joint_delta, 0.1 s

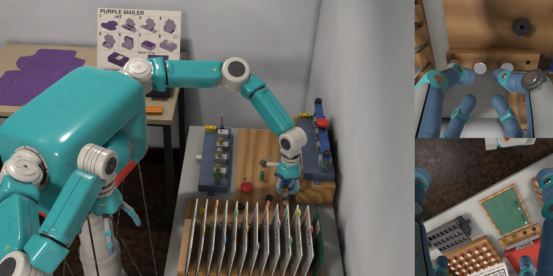R joints 68 64 -27 136 -65 115 -128, 283 -249 401, 0 0 -100, 79 62 0, 126, tips 0 -73 123, 72 0 123, 0 72 123, -72 0 123. L joints 78 53 -101 65 106 -61 1, 550 375 118, 0 -1 -100, -93 38 0, 29, tips 0 21 123, 21 0 123, 0 -21 123, -21 0 123. Torso joints 555. Base. Camera 896 -935 1388, -35 70 -62, 89 45 1

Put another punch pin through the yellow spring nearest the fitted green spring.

L500488504484501497496501t500500500i500500500m500500500r500500500 B500500500
